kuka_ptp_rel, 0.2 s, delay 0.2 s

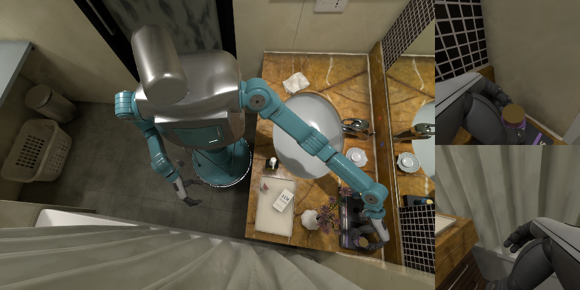R joints -6 12 -23 136 16 -66 50, 361 -33 859, 2 70 -71, 99 -9 -7, 64, tips 15 7 124, 22 86 126, 4 86 125. L joints 38 44 16 48 55 -51 17, 579 627 862, 46 -43 -77, -64 -77 4, 32, tips 16 -18 124, 21 -65 126, 5 -65 125. Torso joints 287. Base. Camera 505 188 1880, -34 -12 -93, 2 99 -13

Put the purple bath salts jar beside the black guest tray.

R: PTP_REL {A1 0.05, A2 -0.02, A3 -0.01, A4 -0.03, A5 -0.01, A6 -0.04, A7 0.01}
R: GRIP(63.9)
L: PTP_REL {A1 0.29, A2 -0.29, A3 -0.05, A4 -1.08, A5 0.25, A6 0.64, A7 -0.92}
L: GRIP(17.3)
